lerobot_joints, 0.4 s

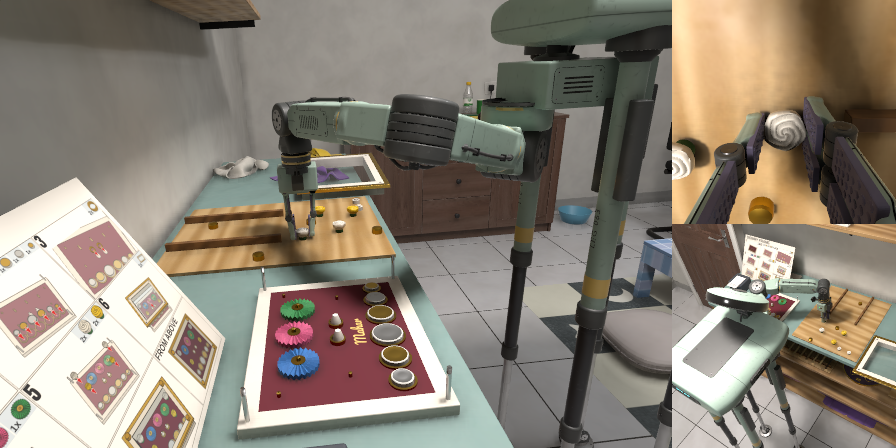R joints -48 105 86 112 -105 -88 26, 669 -80 35, 0 0 -100, 100 -1 0, 29. Torso joints 572. Base. Camera 661 844 383, -7 -93 -35, -99 10 -5
{"j1.pos": -47.6, "j2.pos": 105.0, "j3.pos": 86.2, "j4.pos": 112.4, "j5.pos": -105.3, "j6.pos": -87.7, "j7.pos": 25.7, "grip.pos": 24, "t1.pos": 571.5, "forward.pos": 0.0, "left.pos": 0.0, "turn_left.pos": 0.0}

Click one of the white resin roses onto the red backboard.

{"j1.pos": -47.6, "j2.pos": 105.2, "j3.pos": 85.8, "j4.pos": 112.3, "j5.pos": -105.6, "j6.pos": -88.0, "j7.pos": 25.7, "grip.pos": 0, "t1.pos": 571.6, "forward.pos": 0.1, "left.pos": -0.1, "turn_left.pos": 0.0}
